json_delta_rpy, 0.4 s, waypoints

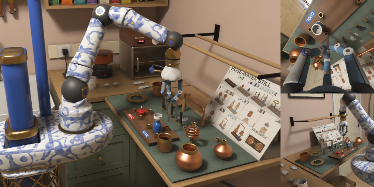R 446 -121 183, 1 1 -100, 96 29 1, 6, tips 0 -9 146, 12 7 146, -9 5 146. Base. Camera -116 -1215 708, 33 86 -38, 94 -35 3

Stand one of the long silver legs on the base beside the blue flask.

{"arm": {"position": {"x": -7.7, "y": -0.5, "z": -11.7}, "rotation": {"roll": 0.3, "pitch": 0.3, "yaw": -0.1}, "grip": 0.00, "thumb": {"thumb_x": 0.0, "thumb_y": 12.7, "thumb_z": -7.2}, "index": {"index_x": -16.5, "index_y": -9.8, "index_z": -10.7}, "middle": {"middle_x": 15.9, "middle_y": -8.4, "middle_z": -10.2}}, "base": {"forward": 0.2, "left": -0.1, "turn_left": 0.0}}
